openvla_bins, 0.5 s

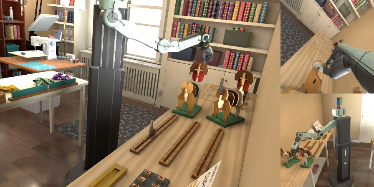R 531 -226 1816, 5 98 21, 57 -20 80, 0, tips 19 46 148, 22 69 149, 8 54 76, -13 51 68. Base. Camera 632, 11 -94 -31

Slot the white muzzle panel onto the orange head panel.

125 139 132 130 127 128 0 128 128 128 128 128 128 128 128 128 128 128 128 128 128 128
